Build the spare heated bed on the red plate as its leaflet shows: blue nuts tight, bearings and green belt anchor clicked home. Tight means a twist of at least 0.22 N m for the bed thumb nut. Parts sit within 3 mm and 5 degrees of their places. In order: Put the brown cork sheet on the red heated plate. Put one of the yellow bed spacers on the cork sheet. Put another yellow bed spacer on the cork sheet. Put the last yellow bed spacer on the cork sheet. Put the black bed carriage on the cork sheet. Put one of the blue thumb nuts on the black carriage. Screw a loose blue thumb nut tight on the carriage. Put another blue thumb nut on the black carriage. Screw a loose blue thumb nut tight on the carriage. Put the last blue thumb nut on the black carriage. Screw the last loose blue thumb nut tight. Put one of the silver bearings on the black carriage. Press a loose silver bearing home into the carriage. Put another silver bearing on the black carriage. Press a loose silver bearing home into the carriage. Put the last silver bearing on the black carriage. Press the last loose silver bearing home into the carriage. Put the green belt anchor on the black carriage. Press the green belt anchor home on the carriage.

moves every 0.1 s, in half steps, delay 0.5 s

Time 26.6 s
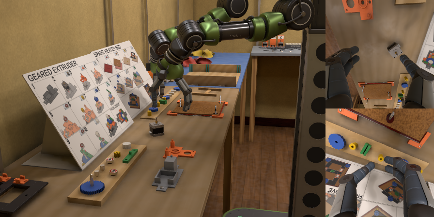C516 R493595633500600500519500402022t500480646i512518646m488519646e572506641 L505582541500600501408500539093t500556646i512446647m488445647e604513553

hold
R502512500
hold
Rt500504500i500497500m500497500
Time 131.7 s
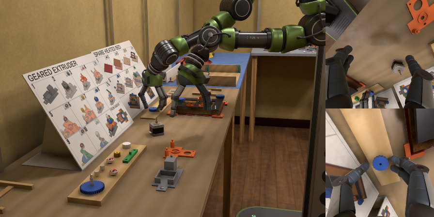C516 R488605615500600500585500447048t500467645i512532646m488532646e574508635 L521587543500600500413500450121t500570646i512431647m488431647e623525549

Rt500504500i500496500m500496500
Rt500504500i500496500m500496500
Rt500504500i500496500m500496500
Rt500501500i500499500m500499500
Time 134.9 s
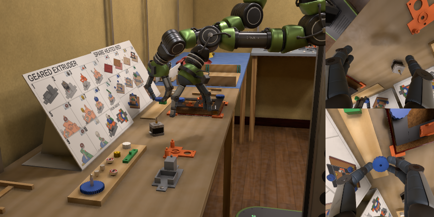C516 R497594612500600500589500454029t500477644i512524646m488523646e587517638 L521587543500600500413500450121t500570646i512431647m488431647e623525549

R643502457498468496500
R629502461498470496500
R603502468498476496500
R579500476498482498500
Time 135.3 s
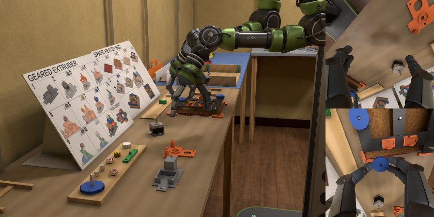C516 R520594605501600501596499471029t500477644i512524646m488523646e607525644 L521587543500600500413500450121t500570646i512431647m488431647e623525549

R548500485
hold
R510500498
hold
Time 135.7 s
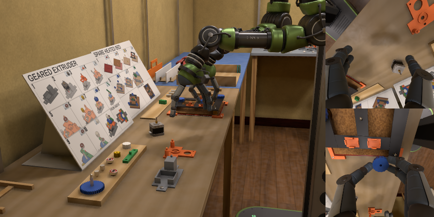C516 R542594598503600500599497488029t500477644i512524646m488523646e621528651 L521587543500600500413500450121t500570646i512431647m488431647e623525549

hold
hold
hold
R502500502
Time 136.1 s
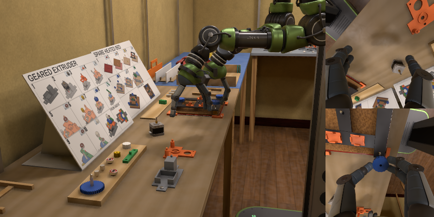C516 R549594595503600500600497494029t500477644i512524646m488523646e626528655 L521587543500600500413500450121t500570646i512431647m488431647e623525549

R502502506
R502504510
R502504514
R502504514
R502504514
R504504514
R504506514502500500500
R504506512
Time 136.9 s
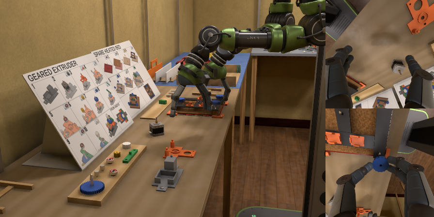C516 R549595596504600500600496494029t500477644i512524646m488523646e626528655 L521587543500600500413500450121t500570646i512431647m488431647e623525549

R502508510
R502510508t500510498i500489497
R502512506
R502512502
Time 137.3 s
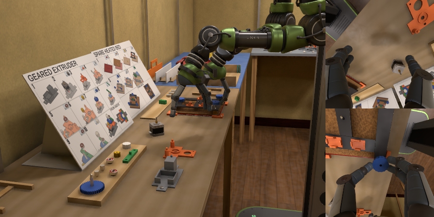C516 R549595598504600500600496494029t500477644i512524646m488523646e627528656 L521587543500600500413500450121t500570646i512431647m488431647e623525549

R502512500
R502510500
hold
hold
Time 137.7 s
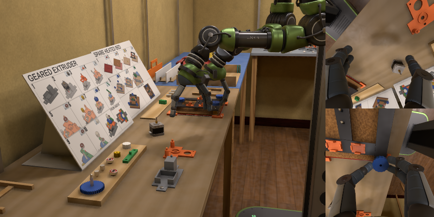C516 R549597600504600500600496494029t500477645i512524646m488523646e628528656 L521587543500600500413500450121t500570646i512431647m488431647e623525549

hold
Rt500508498i500492498m500493499
Rt500503499i500497499m500498499
Rt500499500i500501500m500501500
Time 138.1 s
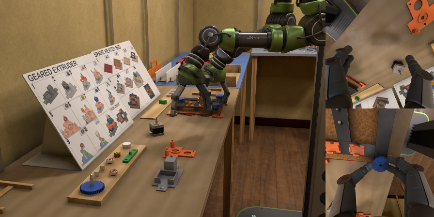C516 R550599600504600500600496494029t500477645i512523646m488523646e628528656 L521587543500600500413500450121t500570646i512431647m488431647e623525549

Rt500498500i500502500m500502500
Rt500497500i500503500m500503500
Rt500496500i500504500m500504500
Rt500487500i500512500m500512500
Rt500480500i500519500m500519500
Ri500516500
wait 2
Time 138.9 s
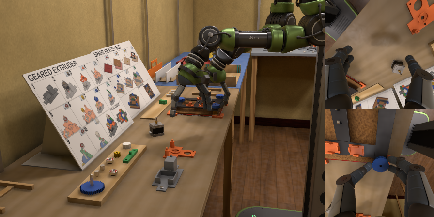C516 R550599600504600501600496494035t500474645i512526646m488526646e628528656 L521587543500600500413500450121t500570646i512431647m488431647e623525549

hold
R506500500500500498500
R526496501498500492500
R550494503496500484500
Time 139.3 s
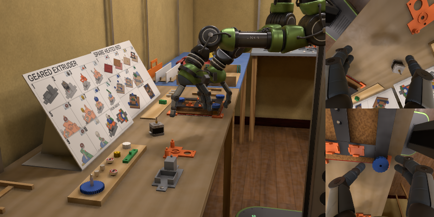C516 R550599600504600500600496494070t500456645i512543647m488543646e628528656 L521587543500600500413500450121t500570646i512431647m488431647e623525549

R562494521
R563496537498500490500
R567498536
R570500518
R562500481t500508501
